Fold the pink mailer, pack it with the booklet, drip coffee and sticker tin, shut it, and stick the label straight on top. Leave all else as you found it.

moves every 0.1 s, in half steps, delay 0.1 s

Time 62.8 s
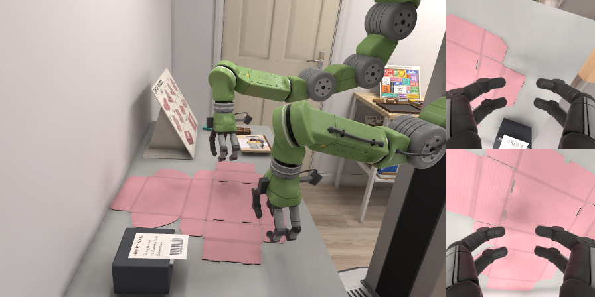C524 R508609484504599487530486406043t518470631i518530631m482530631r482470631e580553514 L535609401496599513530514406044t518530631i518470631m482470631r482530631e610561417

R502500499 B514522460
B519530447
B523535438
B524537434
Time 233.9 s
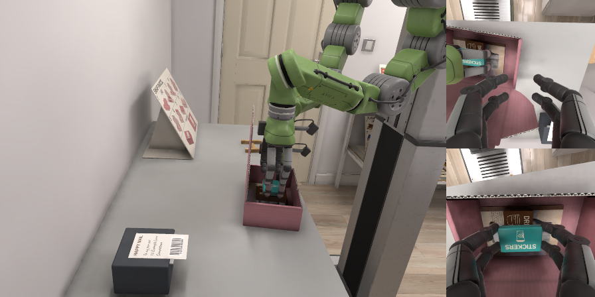C524 R547623467500600500492500400069t519457646i518542646m482542646r482457646e591554530 L539593430500600500504500400041t519529647i518471647m482471646r482529647e609545460

R501506502t500499500i500501500m500501500r500499500
Rt500499500i500501500m500501500r500499500
Rt500498500i500501500m500501500r500498500
Rt500498500i500501500m500501500r500498500
Rt500495500i500505500m500505500r500495500
Rt500496500i500505500r500496500
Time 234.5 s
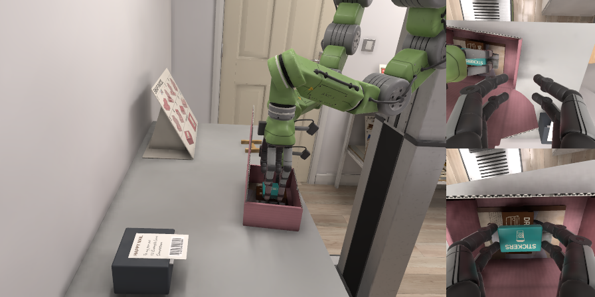C524 R547624467500600500492500400075t519454646i518545646m482545646r482454646e591554530 L539593430500600500504500400041t519529647i518471647m482471646r482529647e609545460

Rt500498500
hold
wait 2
R501498504
hold
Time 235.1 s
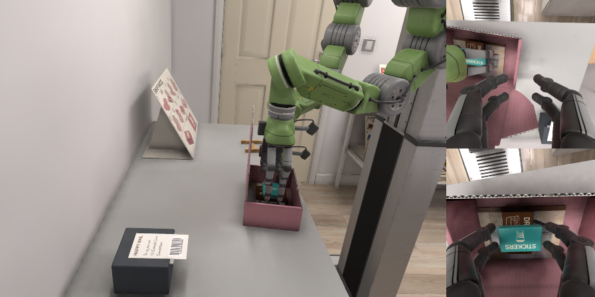C524 R547624467500600500492500400082t519451646i518549646m482549646r482451646e591554530 L539593430500600500504500400041t519529647i518471647m482471646r482529647e609545460

hold
hold
R503488503
R503476503
R501466502
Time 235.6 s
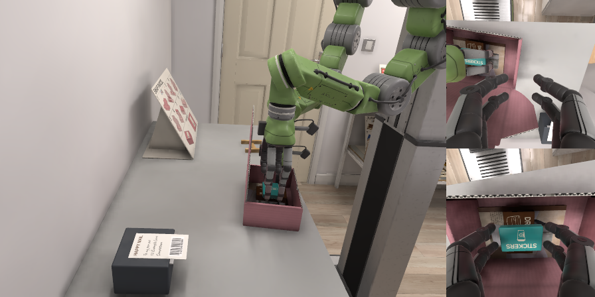C524 R547622467500600500492500400082t519451646i518549646m482549646r482451646e592554531 L539593430500600500504500400041t519529647i518471647m482471646r482529647e609545460

R504458499
R509442492
R514430488
R515438487
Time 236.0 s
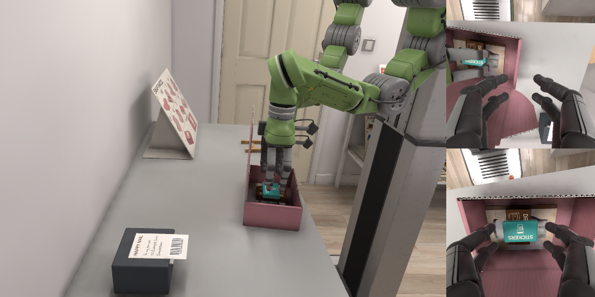C524 R548612466499600499492499400082t519451646i518549646m482549646r482451646e592553530 L539593430500600500504500400041t519529647i518471647m482471646r482529647e609545460

R515456490
R510476494
hold
hold
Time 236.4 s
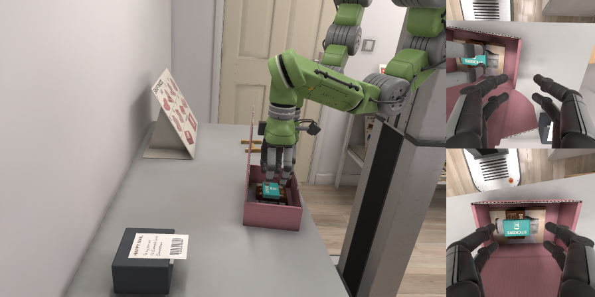C524 R550604464499600499492499400082t519451646i518549646m482549646r482451646e592552529 L539593430500600500504500400041t519529647i518471647m482471646r482529647e609545460

hold
R501476502t500507500i500494500m500494500r500506500
R501448502t500513500i500488500m500489500r500512500
R503420503t500512500i500488500m500488500r500513500
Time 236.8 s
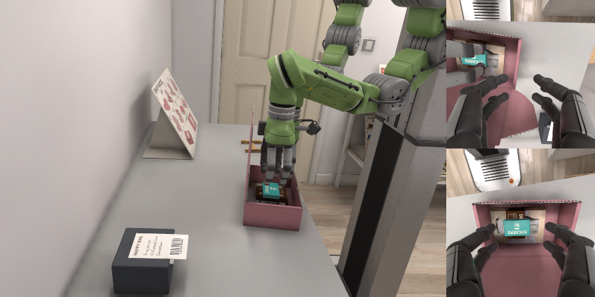C524 R550600464500600499492499400076t519454646i518546646m482547646r482453646e592550528 L539593430500600500504500400041t519529647i518471647m482471646r482529647e609545460

R503404503t500510500i500488500m500488500r500512500
R501412502t500511500i500488500m500488500r500512500
R501438502t500511500i500488500m500488500r500512500
R501468502t500512500i500488500m500488500r500512500
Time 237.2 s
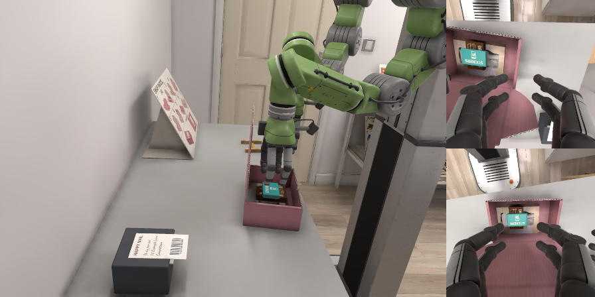C524 R550582464499600499492499400046t519469647i518531646m482532647r482468646e590544526 L539593430500600500504500400041t519529647i518471647m482471646r482529647e609545460

R503488503t500503499i500496499m500496499r500504499
Rt500511496i500484495m500483495r500516495e501486502 Le500502500
Rt500503500i500497500m500496500r500503500
Rt500505500i500493499m500493499r500507499
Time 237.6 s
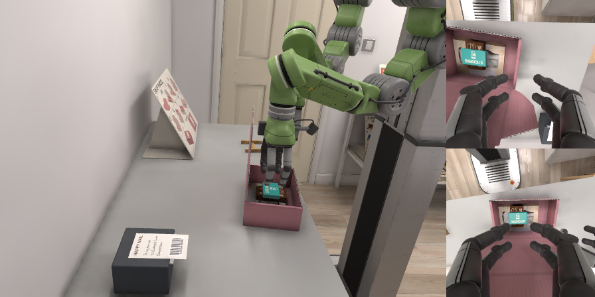C524 R550580464500600500492500400022t519481644i518518644m482518644r482482644e590542526 L539592430500600500504500400041t519529647i518471647m482471646r482529647e608546460

Rt500512497i500482494m500483494r500518494
Rt500500501i500499500m500499500r500501500
Rt500495502i500507503m500507503r500493503 B498505500
B495514499
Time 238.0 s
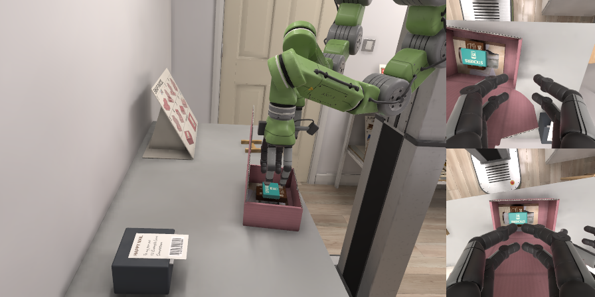C524 R551580464500600500492500400008t519486645i518510643m482510643r482490643e591542525 L539593430500600500504500400041t519529647i518471647m482471646r482529647e609546459

B492525497
B488534496
B485542496
B483548496
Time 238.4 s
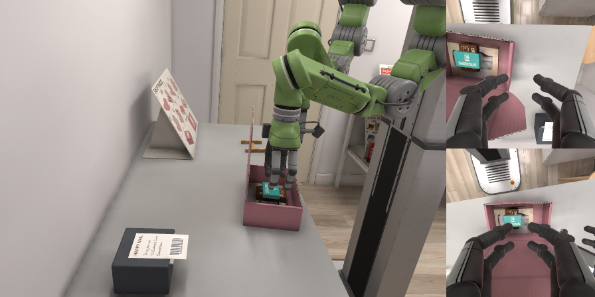C524 R554580454500600499491499400024t519480647i518520647m482520647r482480647e596542512 L542592420500600499503499400041t519529647i518471647m482471646r482529647e614546446

B482552495
B481554495
B481555495
B481553495
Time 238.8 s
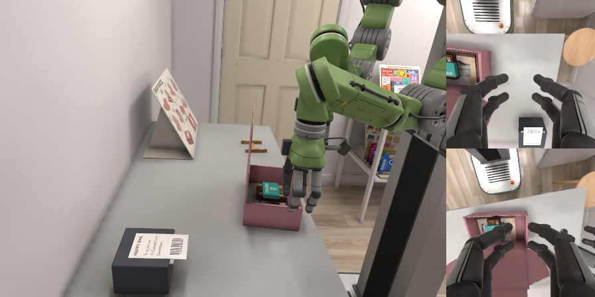C524 R563580431500600500490500401024t519480647i518520647m482520647r482480647e605542490 L551593398500600500501500400041t519529647i518471647m482471646r482529647e622546423

B483549495
B485544496
B487537497
B490528497
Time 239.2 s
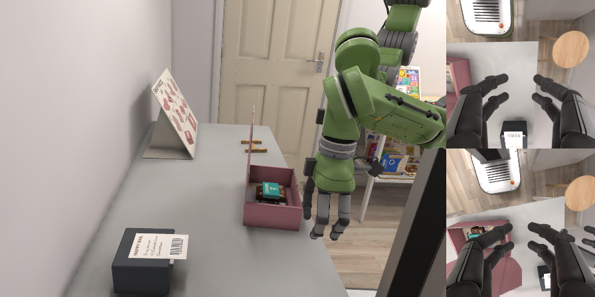C524 R570580412500600500488500401024t519480647i518520647m482520647r482480647e612542471 L557593378500600500500500400041t519529647i518471647m482471646r482529647e628546404

B493519498
B497509499
hold
hold
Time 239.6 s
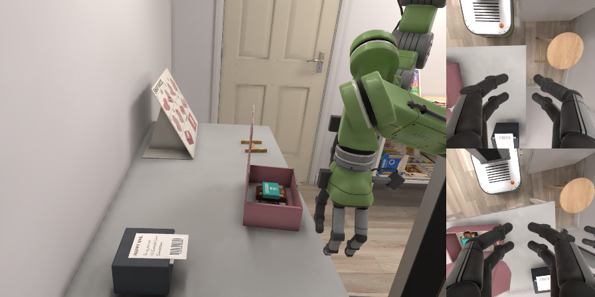C524 R572580405500600500488500401024t519480647i518520647m482520647r482480647e614542466 L559593372500600500499500400041t519529647i518471647m482471646r482529647e630546399

hold
hold
hold
hold
